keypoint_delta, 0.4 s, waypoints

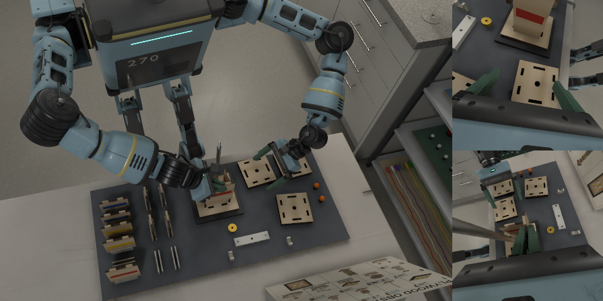R 56 1063 545, 65 74 18, 27 0 -96, 5. L 203 1186 668, -66 71 -23, -34 0 94, 110. Base. Camera 1250, 6 84 53, 100 -7 0

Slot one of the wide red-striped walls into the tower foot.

R499541503501500494498500505 L500500500498500504501500496 B500500500
